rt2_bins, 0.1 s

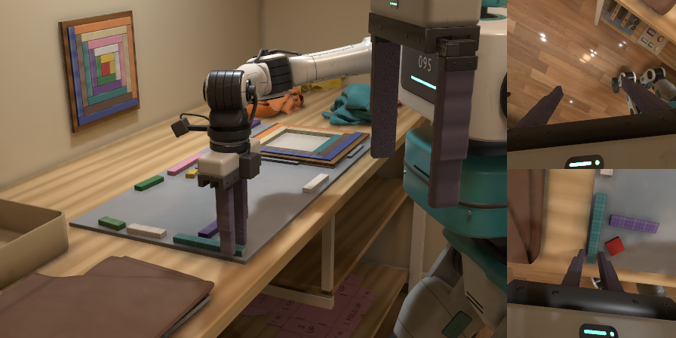R 478 15 31, -1 0 -100, -61 -79 0, 30. L 370 450 301, 0 0 -100, 0 -100 0, 128. Base. Camera 620 998 507, -17 -93 -33, -98 19 -2

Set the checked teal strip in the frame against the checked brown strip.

0 128 128 128 128 128 128 196 128 128 128 128 128 128 0 128 128 128
